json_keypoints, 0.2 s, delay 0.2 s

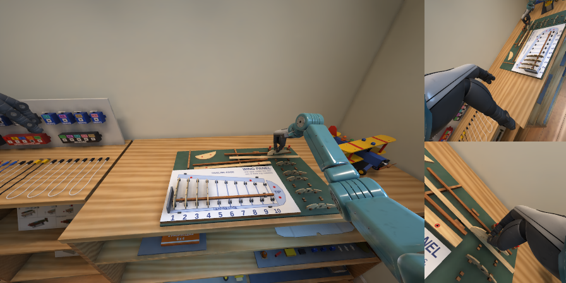R 631 -531 79, 1 -1 -100, 99 -15 1, 0, tips 15 39 123, 17 52 125, 6 43 65. L 478 257 368, 0 0 -100, -76 65 0, 96, tips 15 12 123, 21 -106 124, 4 -106 125. Base. Head -19 32. Camera 176 -29 488, 81 -27 -52, -32 -95 0
{"right": {"points": [629.0, -530.4, 198.6, 620.6, -529.7, 78.5, 640.4, -532.7, 78.8], "thumb": [15.4, 39.1, 123.4], "index": [16.5, 52.4, 125.0], "middle": [6.4, 43.4, 65.5]}, "left": {"points": [477.7, 256.5, 488.2, 433.4, 294.0, 368.2, 521.9, 219.0, 368.1], "thumb": [15.2, 12.0, 123.1], "index": [21.2, -105.7, 124.2], "middle": [4.1, -106.2, 125.3]}, "base": [0.0, 0.0, 0.000], "head": [-0.328, 0.551]}

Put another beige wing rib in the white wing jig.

{"right": {"points": [591.1, -423.1, 207.3, 585.0, -424.7, 87.1, 604.4, -419.4, 87.7], "thumb": [16.4, 47.1, 121.4], "index": [17.5, 45.4, 123.0], "middle": [6.4, 45.2, 62.3]}, "left": {"points": [477.7, 256.7, 488.1, 433.4, 294.3, 368.1, 521.9, 219.3, 368.0]}, "base": [0.0, -0.2, 0.000], "head": [-0.326, 0.551]}
